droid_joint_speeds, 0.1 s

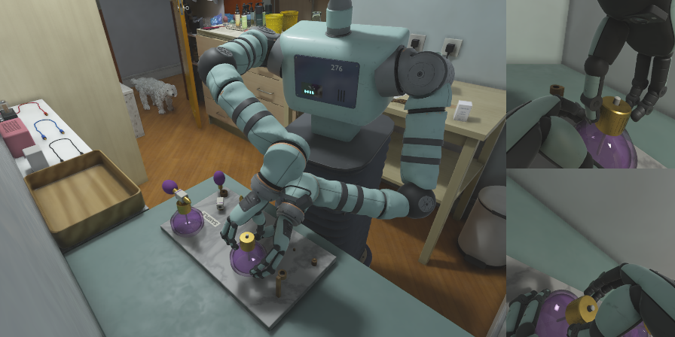R joints 108 12 -100 69 103 -98 146, 554 54 99, -2 -1 -100, 84 -54 -1, 39, tips 12 13 104, 18 65 106, 4 65 106. L joints 29 19 -41 106 -1 -81 152, 552 63 48, 65 -54 -53, -64 -77 1, 77, tips 12 13 102, 18 -76 106, 4 -78 106. Torso joints 225. Base. Camera 897 349 591, -65 -51 -57, -59 81 -4

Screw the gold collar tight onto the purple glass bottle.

[-0.25, 0.66, 0.23, 0.78, -1.13, 1.20, -1.87, 0.52, 0.000, 0.000, 0.000, 0.000, 0.000, 0.000, 0.000, 0.000, 0.000, 0.00, 0.00, 0.01, 0.01, 0.01, -0.01, 0.00, 0.23, 0.000, 0.000, 0.000, 0.000, 0.000, 0.000, 0.000, 0.000, 0.000, -0.002, 0.000, 0.000, 0.00]
